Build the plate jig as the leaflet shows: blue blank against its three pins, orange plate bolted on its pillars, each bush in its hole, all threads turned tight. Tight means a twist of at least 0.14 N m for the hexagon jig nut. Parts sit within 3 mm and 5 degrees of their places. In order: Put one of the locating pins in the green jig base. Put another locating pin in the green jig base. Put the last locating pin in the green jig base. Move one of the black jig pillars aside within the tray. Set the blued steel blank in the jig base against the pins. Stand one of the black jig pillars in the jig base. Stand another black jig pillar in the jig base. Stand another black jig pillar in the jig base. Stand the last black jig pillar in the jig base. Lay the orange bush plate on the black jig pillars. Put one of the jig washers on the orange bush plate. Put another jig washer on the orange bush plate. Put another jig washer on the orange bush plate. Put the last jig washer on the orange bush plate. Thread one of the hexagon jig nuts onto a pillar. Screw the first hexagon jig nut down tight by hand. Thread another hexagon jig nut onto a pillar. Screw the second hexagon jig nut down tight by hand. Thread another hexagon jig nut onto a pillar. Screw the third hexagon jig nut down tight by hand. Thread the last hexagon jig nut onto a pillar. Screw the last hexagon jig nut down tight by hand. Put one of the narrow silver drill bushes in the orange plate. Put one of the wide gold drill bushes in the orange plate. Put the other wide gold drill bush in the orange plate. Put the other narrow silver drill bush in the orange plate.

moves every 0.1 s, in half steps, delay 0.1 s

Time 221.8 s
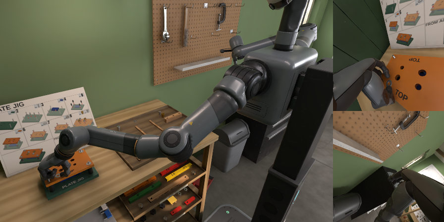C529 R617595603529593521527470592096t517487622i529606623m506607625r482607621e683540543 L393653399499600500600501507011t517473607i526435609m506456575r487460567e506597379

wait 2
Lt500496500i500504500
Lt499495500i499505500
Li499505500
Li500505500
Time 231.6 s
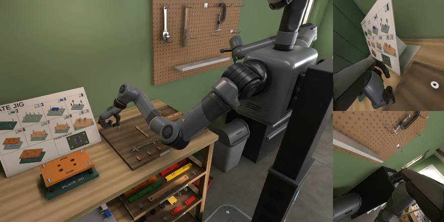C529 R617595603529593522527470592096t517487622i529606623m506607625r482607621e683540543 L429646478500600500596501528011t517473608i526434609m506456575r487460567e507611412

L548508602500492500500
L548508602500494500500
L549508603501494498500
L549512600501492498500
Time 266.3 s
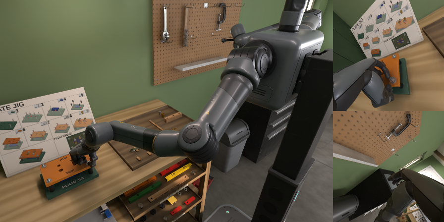C529 R617579603529593522527470592096t517487622i529606623m506607625r482607621e683524543 L418651413499600499591500458007t517468608i526435611m506456574r487459566e520583365

L502502526
L488500518
L479502506m500500501
L476500493i500499500
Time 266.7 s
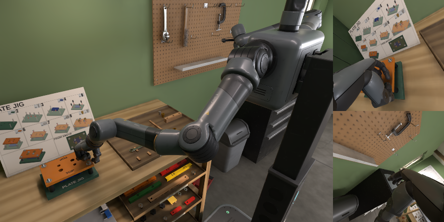C529 R618579603529593521527470592096t517487622i529606623m506607625r482607621e683524543 L419651419499600498591500458005t517469608i525439609m506456574r487459566e519585367

L479498481
L486498471t498497499
L494500465t496495498
L508502477
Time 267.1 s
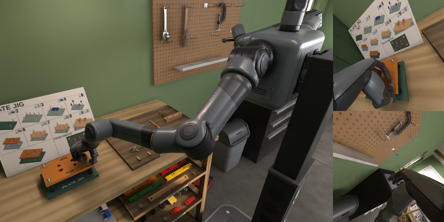C529 R618579603529593521527471592096t517487622i529606623m506607625r482607621e683524543 L416651416499600498591500458008t518471609i525438609m506456575r487459566e517584368

L520502492t500499500
L524500507
L523500523i500501500
L518502531t500501500
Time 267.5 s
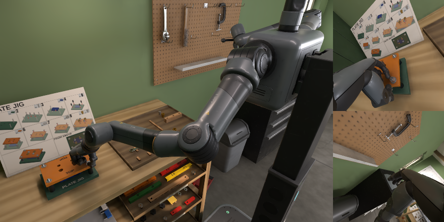C529 R617579603529593522527470592096t517487622i529606623m506607625r482607621e682524543 L418651413499600499591500459006t517468607i526435610m506456575r487459566e520583365

R503500502 L504502529i499506498
R500500500 L488500518
L478500504i500501500
L477500492i500499500
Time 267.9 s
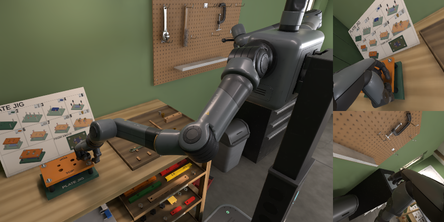C529 R618579603529593521527470592096t517487622i529606623m506607625r482607621e683524543 L419651419499600498591500458005t517469607i525440609m506456575r487459566e519585367

L482500481
L486498471t498497499
R497498498 L494500469t497496498
L509502479t499498499
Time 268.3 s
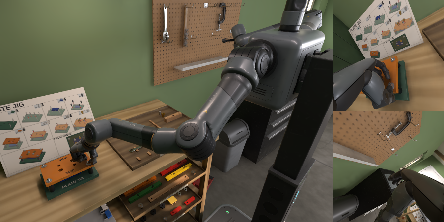C529 R618579603529593521527471592096t517487622i529606623m506607625r482607621e683524543 L416651416499600498591500458007t518470608i525439609m506456575r487459566e517584368

L522502493
L526498505
L523498520t501500501
L516502527
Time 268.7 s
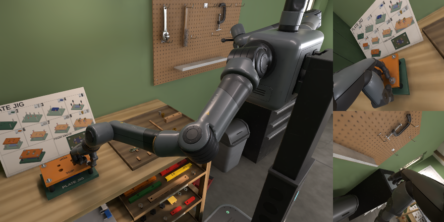C529 R617579603529593522527470592096t517487622i529606623m506607625r482607621e683524543 L419651413499600499591500458007t517469607i526435610m506456575r487459566e520584365

L502502526i499505498
L488500518
L478500507
L476500493i500499500
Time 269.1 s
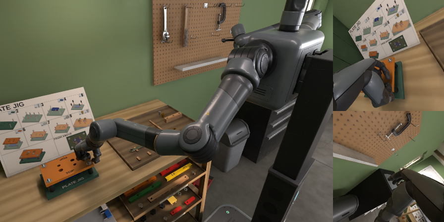C529 R617579603529593521527470592096t517487622i529606623m506607625r482607621e683524543 L419651418499600498591500458005t518469608i525439609m506456575r487459566e519585367

L482500481
L487500469t498498499
L494500465t496496498
L502502475
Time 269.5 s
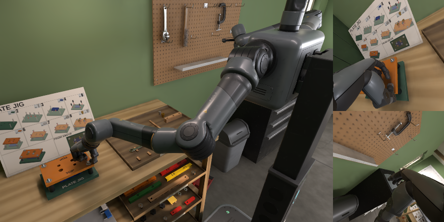C529 R618579604529593521527471592096t517487622i529606623m506607625r482607621e683524543 L416651416499600498591500458008t519471609i525438609m506456575r487459566e517584368

L505502489
hold
hold
hold
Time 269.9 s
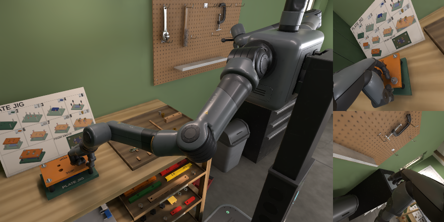C529 R617579603529593522527470592096t517487622i529606623m506607625r482607621e682524543 L417651412499600499591500458005t517468607i525438609m506456575r487459566e518583366

hold
hold
L497502498
hold
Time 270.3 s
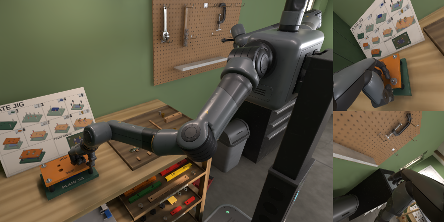C529 R617579603529593521527470592096t517487622i529606623m506607625r482607621e683524543 L417651413499600498591500458005t517468607i525438609m506456575r487459566e518583366

hold
hold
hold
L512500501
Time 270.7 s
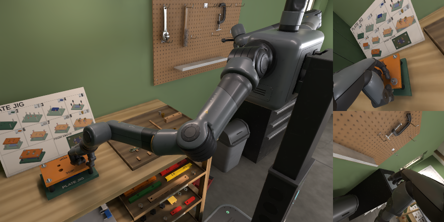C529 R617579603529593521527470592096t517487622i529606623m506607625r482607621e683524543 L416651413499600498591500458005t517468607i525438609m506456575r487459566e518583366

L521500504
L523500516
L518502524i500503499
L507502529
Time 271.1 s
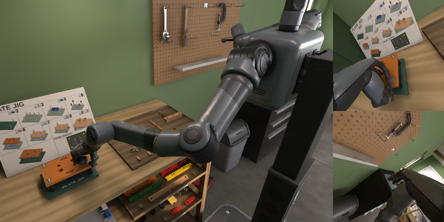C529 R617579603529593521527470592096t517487622i529606623m506607625r482607621e683524543 L419651414499600499591500458007t517468607i526435610m506456575r487459566e520584365

L493500524t500501501i499505499
L482500512i500501500
L475500498
L478500483i500499500
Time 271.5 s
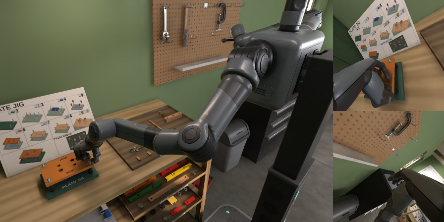C529 R618579603529593521527470592096t517487622i529606623m506607625r482607621e683524543 L419651419499600498591500458005t517469608i525440609m506456575r487459566e518585368

L483498472t499498499
L492500466t497495498
L502502472t497495498
L516502487t499498499
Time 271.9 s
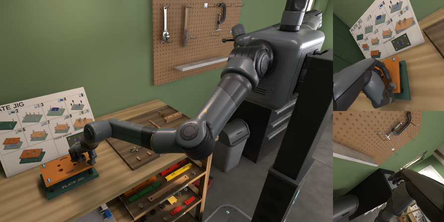C529 R618579603529593521527471592096t517487622i529606623m506607625r482607621e683524543 L416651415499600498591500458006t518470608i525439609m506456575r487459566e517584367

L523498501t500501500
L524498518t501501500
L522500529
R504502501 L508502532i499505498
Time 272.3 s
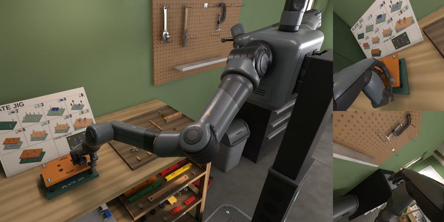C529 R617579603529593522527470592096t517487622i529606623m506607625r482607621e682524544 L419651414499600499591500459007t517469607i526434610m506456575r487459566e520584365

R503500499 L493502524i500505498
R498498499 L482500509i500501499
L476500496i500499500
L478500486
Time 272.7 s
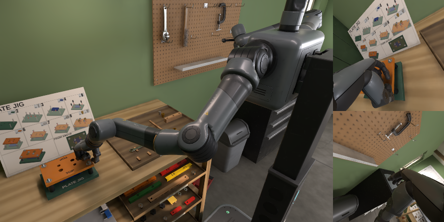C529 R618579603529593521527470592096t517487622i529606623m506607625r482607621e683524543 L418651419499600498591500458005t517469607i525440608m506456575r487459566e519586368

L485500476
L494502469t498498500
L508502474
L518500488
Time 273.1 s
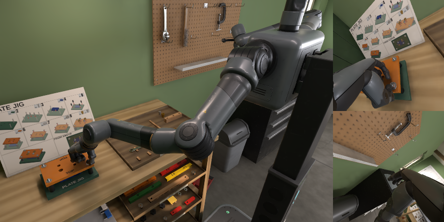C529 R618579603529593521527470592096t517487622i529606623m506607625r482607621e683524543 L415651415499600498591500458005t518469607i525438609m506456575r487459566e517584368

L523498501e516496484
L523498516e511500491
L520502528i500503499
L509502530i500505498
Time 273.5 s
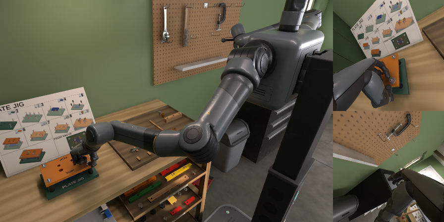C529 R617579603529593522527470592096t517487622i529606623m506607625r482607621e683524543 L419651414499600499591500459007t517468607i526435610m506456575r487459566e520584365

L493500524i500505498
L482500512t501500500i500501500
L475500498
L477500484
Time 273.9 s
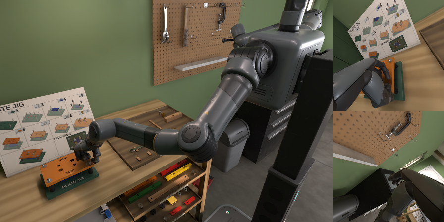C529 R618579603529593521527470592096t517487622i529606623m506607625r482607621e683524543 L419651419499600498591500458004t517468607i525439608m506456575r487459566e518585367

L485500476
L497502472t498499500
L508502474
L518500488
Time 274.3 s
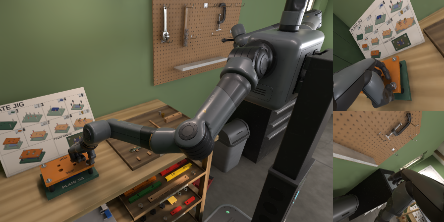C529 R617579603529593521527470592096t517487622i529606623m506607625r482607621e683524543 L416651415499600498591500458005t518468607i525439609m506456575r487459566e517583367

L524498499
L523500516
L520504528t501500500
L509502530i500505498
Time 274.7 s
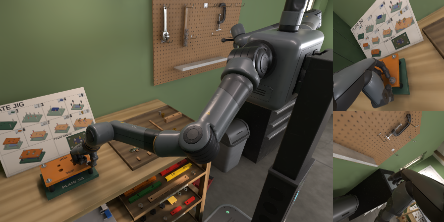C529 R617579603529593522527470592096t517487622i529606623m506607625r482607621e683524543 L419651414499600499591500459007t517468607i526435611m506456575r487459566e520584365

L493500524i500505498
L482498512i500501499
L477500499
L477500484i500499500
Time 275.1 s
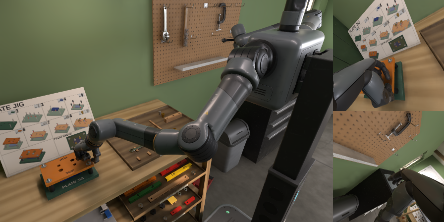C529 R618579603529593521527470592096t517487622i529606623m506607625r482607621e683524543 L419651419499600498591500458004t518468607i525440608m506456575r487459566e518585367

L485500476i500499501
L496502471
L507502476t499500501
L507500486
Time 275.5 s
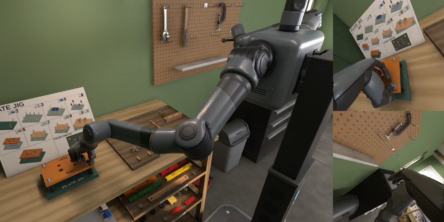C529 R617579603529593521527470592096t517487622i529606623m506607625r482607621e683524543 L416651414499600498591500458005t518468607i525438609m506456575r487459566e517584367

hold
hold
hold
hold
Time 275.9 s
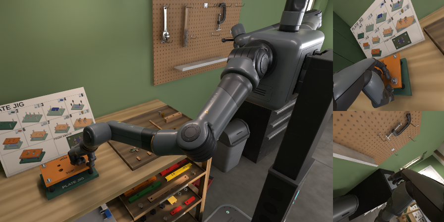C529 R617579603529593521527470592096t517487622i529606623m506607625r482607621e683524543 L416651412499600498591500458005t517468608i525438609m506456575r487459566e518583366

hold
hold
hold
L502498501
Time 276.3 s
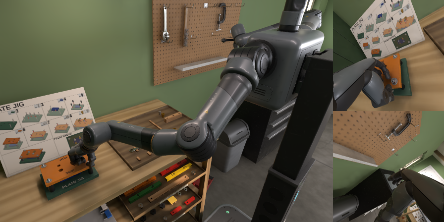C529 R617579603529593521527470592096t517487622i529606623m506607625r482607621e683524543 L416651412499600498591500458005t517468608i525438609m506456575r487459566e518583366

hold
hold
hold
L512500501
L521500504
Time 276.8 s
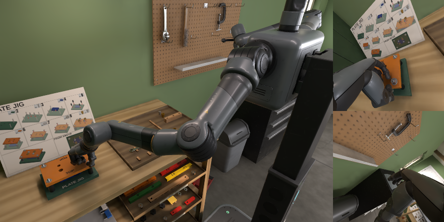C529 R617579603529593521527470592096t517487622i529606623m506607625r482607621e683524543 L417651413499600498591500458005t517468608i525438609m506456575r487459566e518583366

L523500516
L517502526
L506502528i500503499
L492500523i500502499
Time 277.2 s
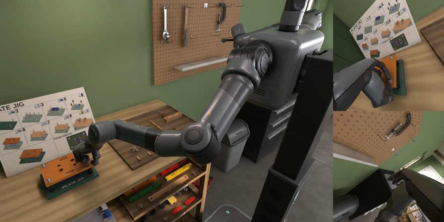C529 R617579603529593521527470592096t517487622i529606623m506607625r482607621e683524543 L420651416499600498591500458005t517468608i525437609m506456575r487459566e521584365

L481500511
L475500498
L478500486i500499501
L485498476
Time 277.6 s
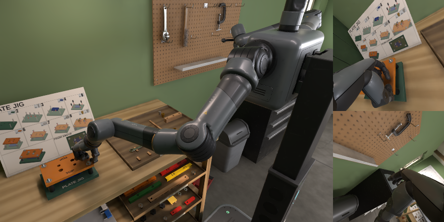C529 R617579603529593521527470592096t517487622i529606623m506607625r482607621e683524543 L417651418499600498591500458005t518469608i525439608m506456575r487459566e518585368

L493500467
L503502471t498498499
L516502487
L525498502
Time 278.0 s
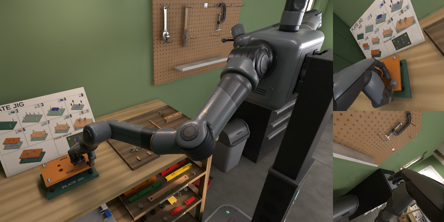C529 R617579603529593521527470592096t517487622i529606623m506607625r482607621e683524543 L416651413499600498591500458005t517469608i525438609m506456575r487459566e518583366

L525498517i500500499
L520502528i500503498
L507502529i499505497
L494500523i499506497
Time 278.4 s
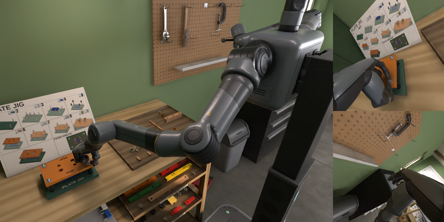C529 R617579603529593521527470592096t517487622i529606623m506607625r482607621e683524543 L420651416499600499591500458007t517468607i526435610m506456575r487459566e521585365

L482500512i500501500
L475500498
L478500486
L485498476
